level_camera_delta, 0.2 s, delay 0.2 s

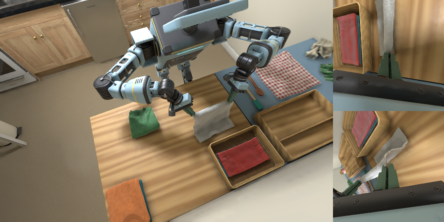R 98 737 375, 61 76 -22, -78 62 -2, 2. L 307 737 453, -18 89 -42, -13 40 91, 2. Base. Camera 1704, -4 88 47, 100 5 0

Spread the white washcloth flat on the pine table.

R482550545506503503498 L482551546499502498498 B500500500
